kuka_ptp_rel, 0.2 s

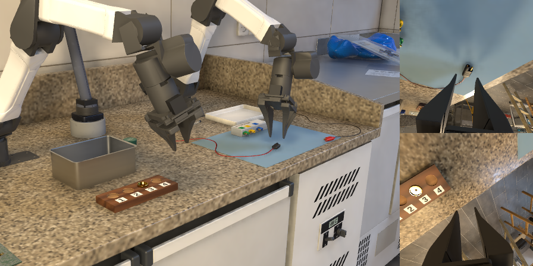R joints 18 34 65 60 75 36, 481 -89 110, 23 35 -91, 22 89 40, 29. L joints -6 21 98 52 66 -74, 445 311 36, 18 -40 -90, 93 36 3, 34. Camera 1181 -744 428, -67 68 -30, 71 70 2

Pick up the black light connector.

R: PTP_REL {A1 0.00, A2 0.06, A3 -0.01, A4 -0.34, A5 -0.17, A6 0.37}
L: PTP_REL {A1 0.00, A2 0.00, A3 0.13, A4 -0.45, A5 -0.17, A6 -0.89}
